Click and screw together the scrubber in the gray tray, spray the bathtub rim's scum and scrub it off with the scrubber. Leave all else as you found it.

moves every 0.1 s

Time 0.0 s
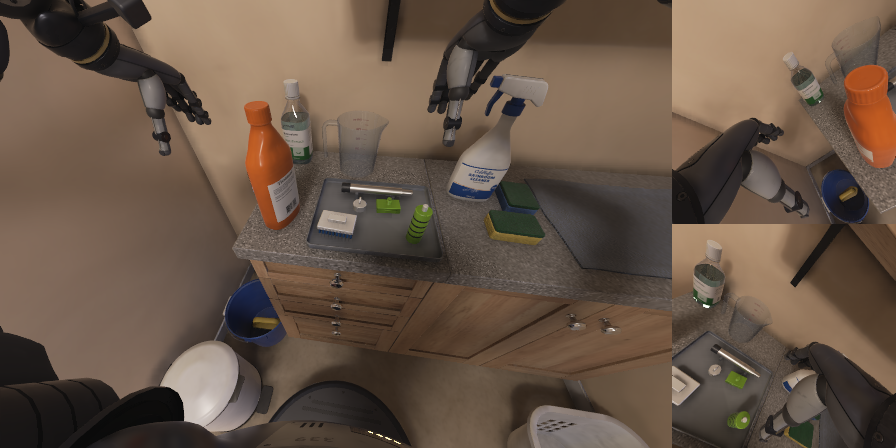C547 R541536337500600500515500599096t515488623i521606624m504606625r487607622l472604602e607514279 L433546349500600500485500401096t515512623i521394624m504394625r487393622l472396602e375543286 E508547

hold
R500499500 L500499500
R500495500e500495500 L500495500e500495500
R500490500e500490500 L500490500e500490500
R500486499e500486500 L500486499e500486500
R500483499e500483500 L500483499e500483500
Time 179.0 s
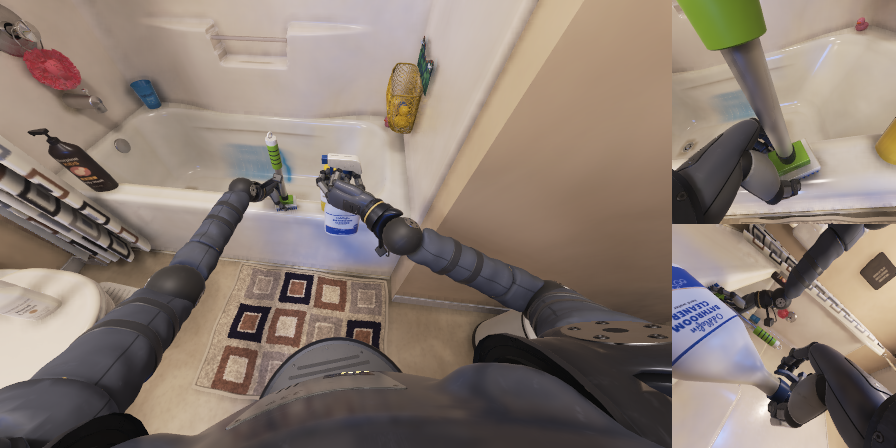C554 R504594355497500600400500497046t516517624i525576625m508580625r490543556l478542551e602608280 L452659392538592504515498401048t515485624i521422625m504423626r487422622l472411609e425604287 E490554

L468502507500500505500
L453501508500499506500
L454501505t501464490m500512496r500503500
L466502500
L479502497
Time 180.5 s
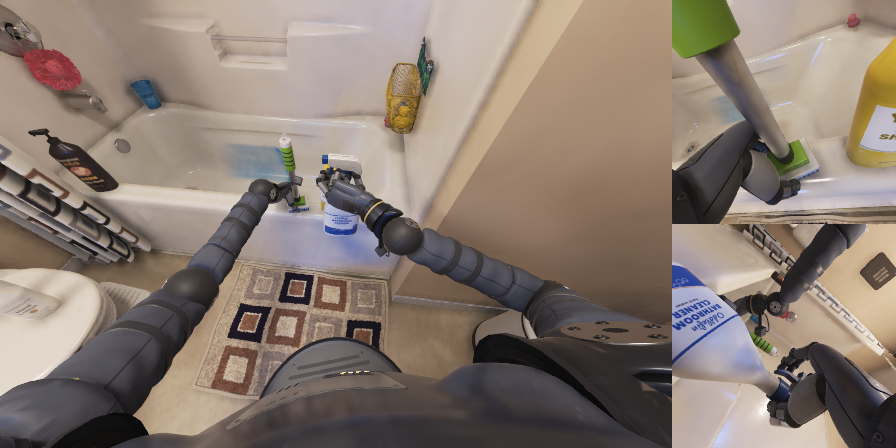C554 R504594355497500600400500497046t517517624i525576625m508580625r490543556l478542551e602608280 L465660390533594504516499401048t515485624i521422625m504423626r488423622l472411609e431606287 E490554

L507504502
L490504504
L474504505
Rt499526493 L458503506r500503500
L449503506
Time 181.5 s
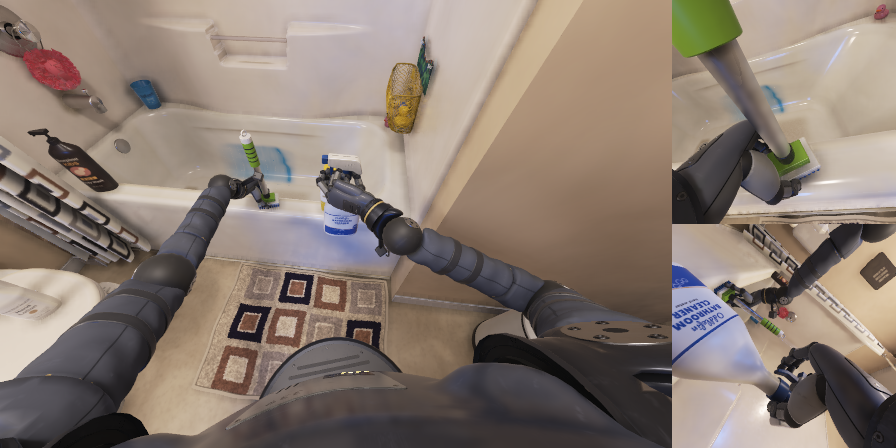C554 R504594355497500600400500497046t517517624i525576625m508580625r490543556l478542551e602608280 L433660395533594504516499401048t516486624i521422625m504423626r488423622l472411609e421598291 E490554

L495503495
L511503493
L528504492
L543504491
L552505492
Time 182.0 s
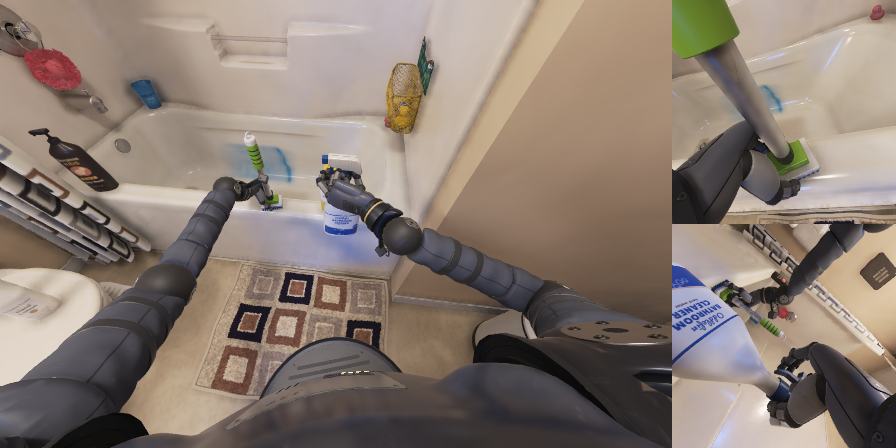C554 R504594355497500600400500497046t517517624i525576625m508580625r490543556l478542551e602608280 L441660392533594504516499401048t515485624i521422625m504423626r488423622l472411609e422603287 E490554

Rt498526494 L556505493
L555505494
L549505495
L537505497
L523505500
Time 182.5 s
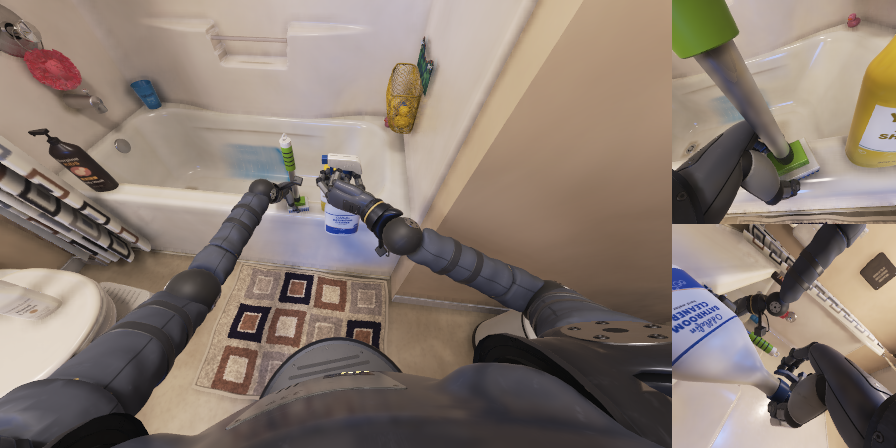C554 R504594355497500600400500497046t516517624i525576625m508580625r490543556l478542551e602608280 L465660390533594504516499401048t514485624i521422625m504423626r488423622l472411609e432606286 E490554

L506504502
L490504503
L474504505
L459503506
L450503506
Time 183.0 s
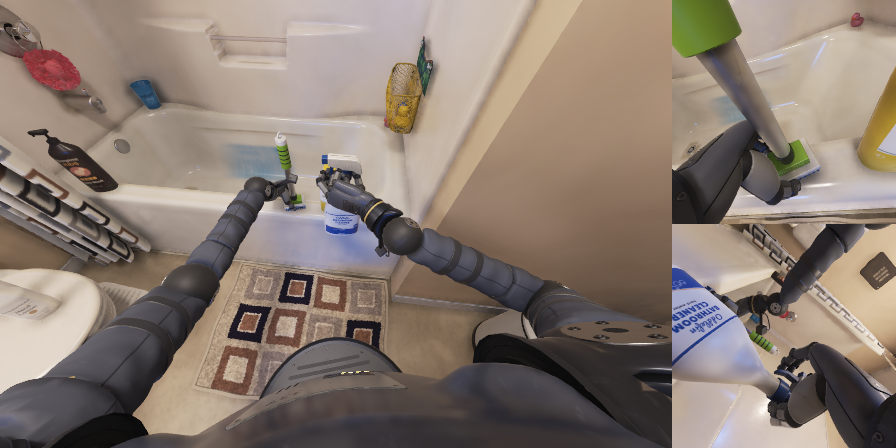C554 R504594355497500600400500497046t516517624i525576625m508580625r490543556l478542551e602608280 L457660393533594504516499401048t516486624i521422625m504423626r488423622l472411609e430604288 E490554

L445503505
L447503503
L453503501
L465503499
L478503497
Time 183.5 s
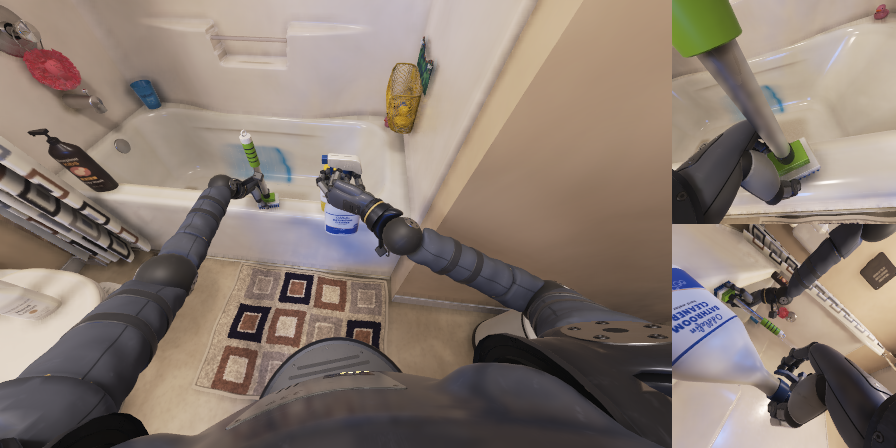C554 R504594355497500600400500497046t516517624i525576625m508580625r490543556l478542551e602608280 L433660395533594504516499401048t516486624i521422625m504423626r488423622l472411609e422598290 E490554

L496503495
L512504493
L528504492
L542505491
L552505492
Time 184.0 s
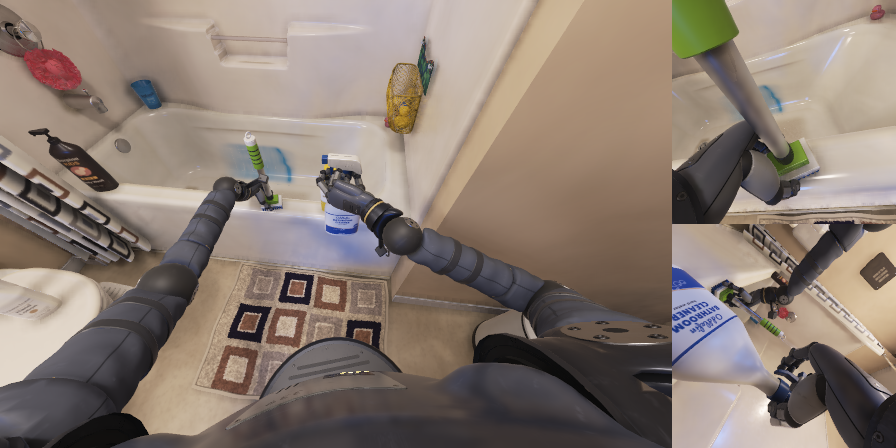C554 R504594355497500600400500497046t516517624i525576625m508580625r490543556l478542551e602608280 L441660392533594504516499401048t514485624i521422625m504423626r488423622l472411609e423603287 E490554

L556505492
L554505494
L549505495
L538505497
L523505500
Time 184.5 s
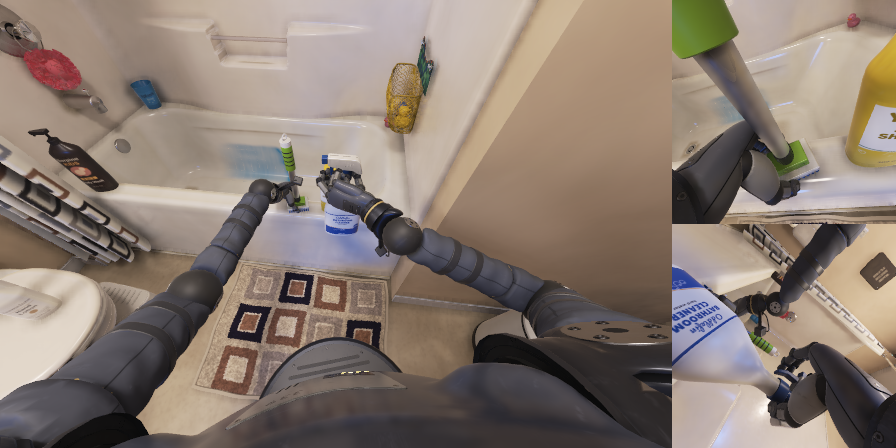C554 R504594355497500600400500497046t516517624i525576625m508580625r490543556l478542551e602608280 L465660390533594504516499401048t514486624i521422625m504423626r488423622l472411609e433607286 E490554

L506505502
L491504503t503464491i499521496m501512496r501505499
L473504504
L457503502
L461503499
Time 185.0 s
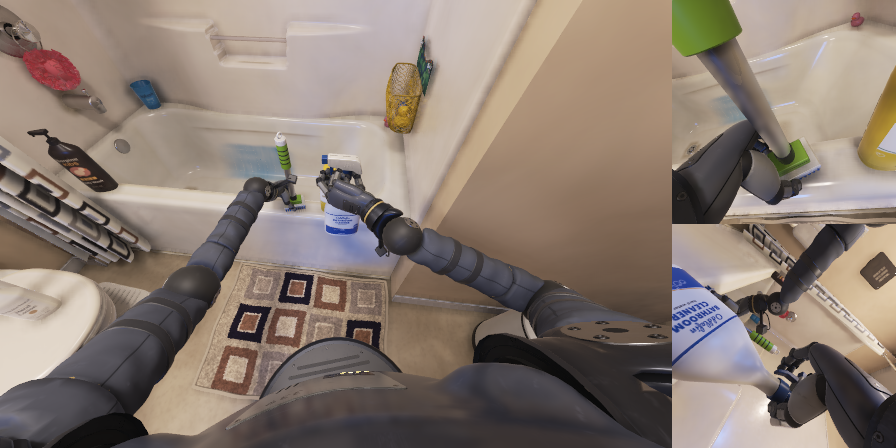C554 R504594355497500600400500497046t516517624i525576625m508580625r490543556l478542551e602608280 L457660392533594504516499401048t517486624i521422625m504423626r488424622l472411609e430605287 E490554

L479503498
hold
hold
hold
L500481498
